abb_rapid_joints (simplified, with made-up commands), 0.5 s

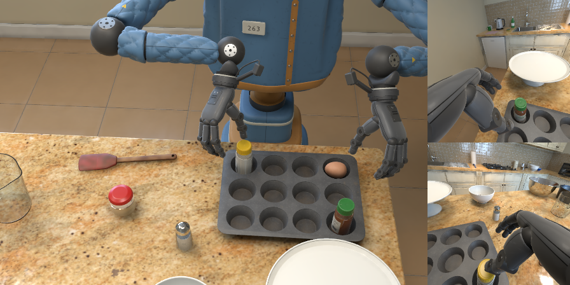R joints 90 33 -94 124 -140 96 -37, 499 -92 1055, 31 35 -88, 74 -67 0, 64, tips 17 6 124, 27 86 125, 6 87 125, -16 87 121. L joints 68 47 -56 115 38 -89 101, 580 221 1105, 30 -36 -88, -79 -62 -2, 69, tips 17 -4 124, 27 -90 125, 6 -89 125, -16 -90 121. Torso joints 414. Camera 1362 -27 2033, -66 -8 -75, -9 100 -3
T_ROB_R: MoveAbsJ [90.1,32.8,-94.1,124.5,-139.8,96.0,-37.5], v10, fine, tool0;
T_ROB_R: g_MoveTo 64.1;
T_ROB_R: Set_thumb [17.2,6.0,123.9];
T_ROB_R: Set_index [27.2,86.5,124.9];
T_ROB_R: Set_middle [5.6,86.8,124.8];
T_ROB_R: Set_ring [-16.2,86.9,121.3];
T_ROB_L: MoveAbsJ [67.7,46.6,-55.8,114.6,37.9,-89.0,101.0], v10, fine, tool0;
T_ROB_L: g_MoveTo 69.3;
T_ROB_L: Set_thumb [17.1,-3.7,123.6];
T_ROB_L: Set_index [27.5,-89.5,124.7];
T_ROB_L: Set_middle [5.6,-89.4,125.0];
T_ROB_L: Set_ring [-16.4,-89.9,121.2];
Set_torso [413.8];

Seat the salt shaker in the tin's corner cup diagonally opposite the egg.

T_ROB_R: MoveAbsJ [89.3,40.4,-93.3,110.0,-142.0,81.3,-46.5], v300, fine, tool0;
T_ROB_R: g_MoveTo 64.5;
T_ROB_R: Set_thumb [17.3,5.4,123.9];
T_ROB_R: Set_index [27.0,86.3,124.9];
T_ROB_R: Set_middle [5.6,86.4,124.8];
T_ROB_R: Set_ring [-15.9,86.5,121.2];
T_ROB_L: g_MoveTo 69.2;
T_ROB_L: Set_thumb [17.3,-4.6,123.6];
T_ROB_L: Set_index [27.2,-89.1,124.6];
T_ROB_L: Set_middle [5.6,-89.6,125.0];
T_ROB_L: Set_ring [-16.4,-90.1,121.2];
